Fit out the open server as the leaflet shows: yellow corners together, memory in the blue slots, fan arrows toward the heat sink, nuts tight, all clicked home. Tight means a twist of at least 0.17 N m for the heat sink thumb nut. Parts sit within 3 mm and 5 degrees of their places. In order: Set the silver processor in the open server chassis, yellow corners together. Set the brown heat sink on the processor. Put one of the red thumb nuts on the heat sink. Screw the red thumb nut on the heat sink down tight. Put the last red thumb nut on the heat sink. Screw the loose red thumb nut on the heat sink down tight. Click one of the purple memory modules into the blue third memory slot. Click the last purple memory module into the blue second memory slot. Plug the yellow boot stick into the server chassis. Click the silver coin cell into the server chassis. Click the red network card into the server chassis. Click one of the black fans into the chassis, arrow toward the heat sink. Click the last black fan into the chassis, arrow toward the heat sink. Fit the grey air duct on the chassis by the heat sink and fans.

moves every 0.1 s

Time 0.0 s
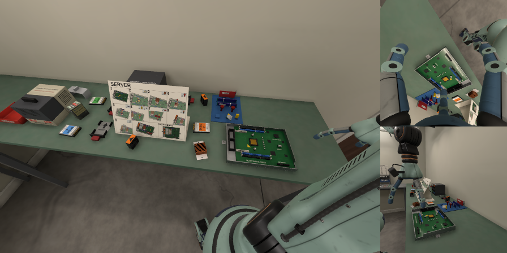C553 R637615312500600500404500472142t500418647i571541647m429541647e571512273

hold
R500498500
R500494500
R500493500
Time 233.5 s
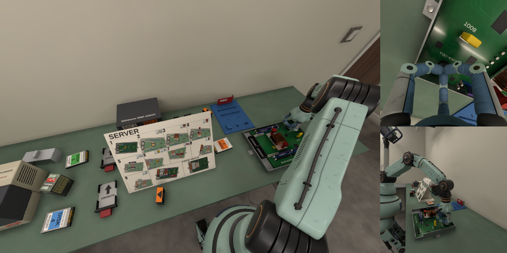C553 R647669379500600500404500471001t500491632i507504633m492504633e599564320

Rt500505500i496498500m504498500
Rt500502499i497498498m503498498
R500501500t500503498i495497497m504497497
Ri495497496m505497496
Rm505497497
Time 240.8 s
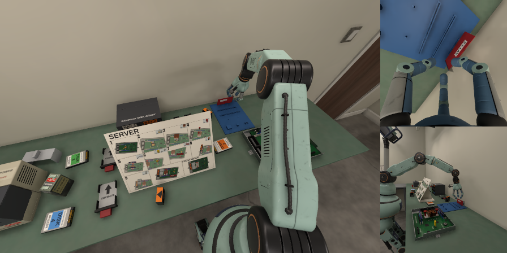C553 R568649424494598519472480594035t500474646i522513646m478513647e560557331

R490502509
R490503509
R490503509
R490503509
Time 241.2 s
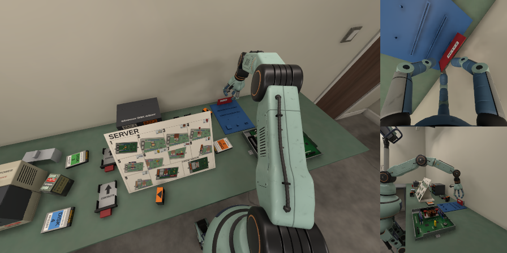C553 R563650428494598519472480594035t500474646i522513646m478513647e558561333

R490503508
R490503509
R490504509
R491504509
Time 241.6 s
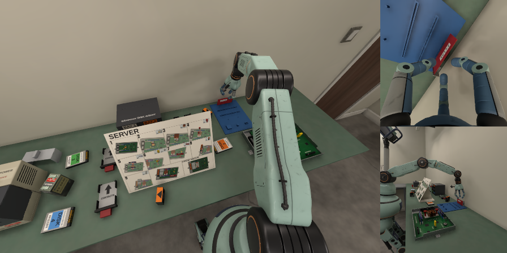C553 R559651432494598519472480594035t500474646i522513646m478513647e556566336

R492503508
R495502506
R498501502
hold
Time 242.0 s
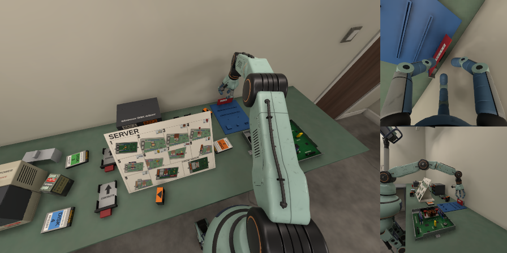C553 R557652434494598519472480594035t500474646i522513646m478513647e555570337

hold
hold
R499502501
R498505502
R498508502
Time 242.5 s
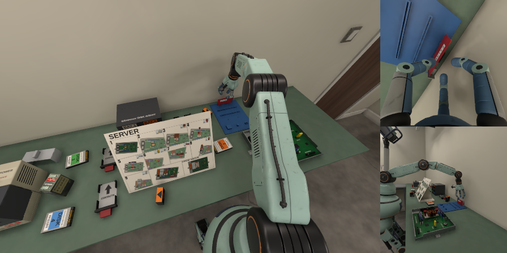C553 R557653434494598519472480594035t500474646i522513646m478513647e555571338

R499509501
R500511500
R500511499
R500511500501501500500
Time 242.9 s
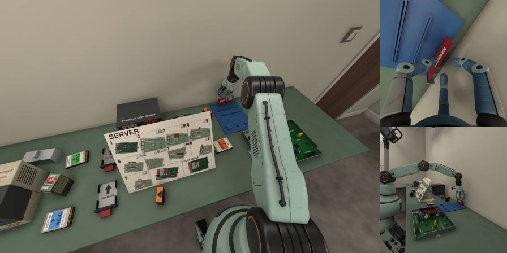C553 R557657434494598519472480594035t500474646i522513646m478513647e555573338

R500511500
R500511499500500500500
R500510499
R501507500
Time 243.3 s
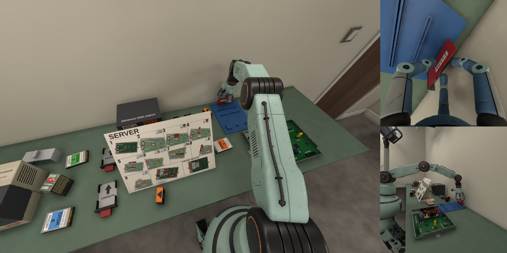C553 R557661434494598520473479594035t500474646i522513646m478513647e555574339

hold
R500500500
hold
Rt500504500i496498500m504497500
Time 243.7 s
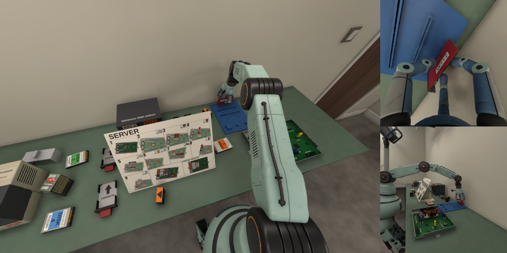C553 R557662434494598520473479594035t500474646i522513646m478513647e555575339

hold
Rt500504500i496498500m504497500
Rt500504500i496498500m504498500
Rt500504500i496498500m504498500
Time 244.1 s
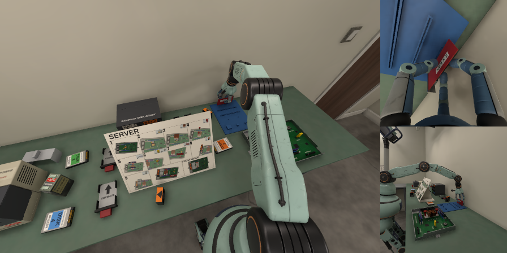C553 R557662434494598520473479594026t500479646i518511646m482510647e555575339

Rt500504500i496498500m505498500
Rt500504500i496497500m505497500
Rt500504500i496497500m505497500
Rt500504500i496497500m505497500
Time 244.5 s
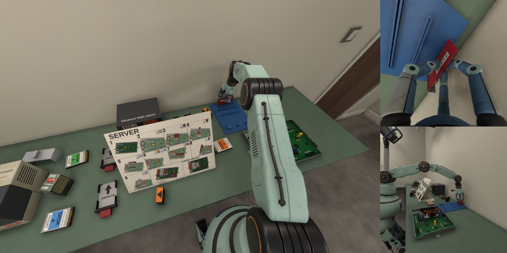C553 R557662434494598520473479594015t500484647i514508647m487508647e555575339

Rt500499500i496498500m503498500
Rt500499500i495497500m500500499
Ri495497500
Ri495497500
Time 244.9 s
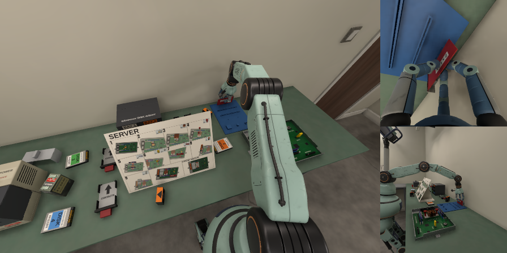C553 R557662434494598520473479594012t500483647i510506647m489507647e555575339

Ri494496499
Rt500508496i490493493m509494495
Rt500523487i473484477m527484480
Rt500535475i462477457m538478462
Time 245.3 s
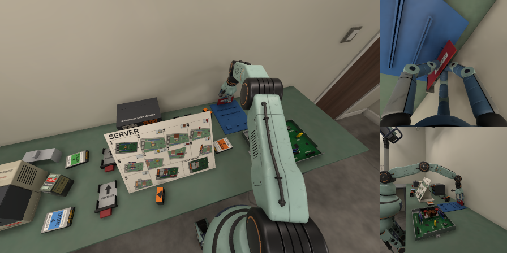C553 R557663434494598520473479594004t500484646i505504646m493505644e555575339

Rt500537471i462477451m537478457
Rt500536472i462477452m536478458
Ri462477453m535479459
Rt500535473
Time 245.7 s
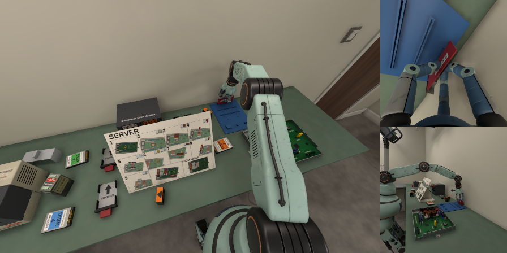C553 R557663434494598520473479594001t500486645i504504645m495504643e555575339

hold
hold
R500493500
R500486500
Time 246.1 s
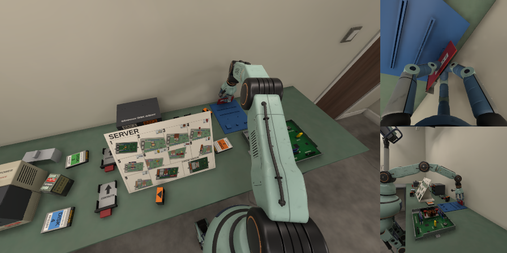C553 R557662434494598520473479594001t500486645i504504645m495504643e555574339

R501476499
R505469496
R518472484499499499500
R533480471497498499500
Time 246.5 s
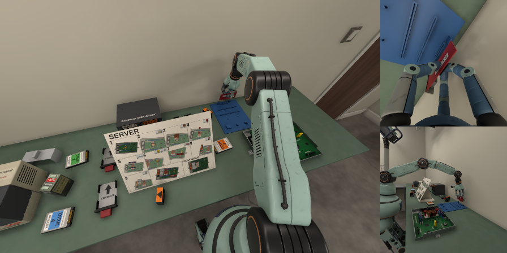C553 R559652433494598520472479594001t500486645i504504645m495504643e557565335

R542488463496497499500
R544493461496497499500
R545495460496497499500
R545495460497497499500
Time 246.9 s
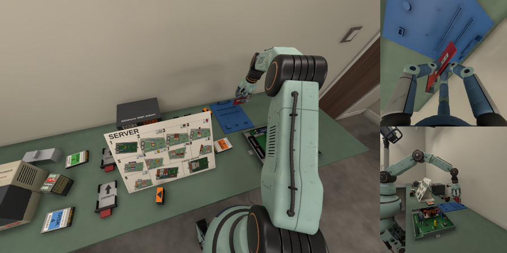C553 R579647415495599515468484593001t500486645i504504645m495504643e565551327

R544495460496497499500
R544495460496497498500
R545495461496497498500
R545494461496497499500
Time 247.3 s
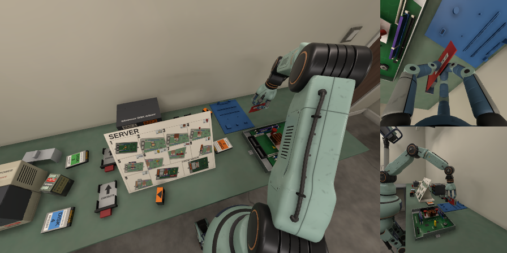C553 R599645397496599510463489592001t500486645i504504645m495504643e573543319

R544495461496497499500
R544495461496497498500
R544494461496498498500
R544495460496498498500
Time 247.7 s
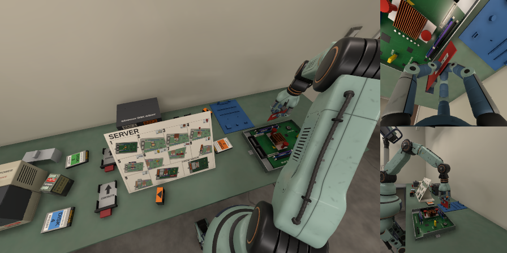C553 R618642380497600505459494591001t500486645i504504645m495504643e580538312

R544496460497497498500
R544497459497497498500
R542499458498500499500
R541502456500504501500
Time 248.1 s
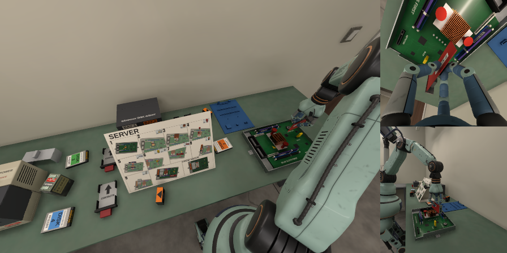C553 R637641362499600501457498590001t500486645i504504645m495504643e588535304

R539506456503507501500
R538511455504508501500
R533519459504508501500
R525527467504507501500
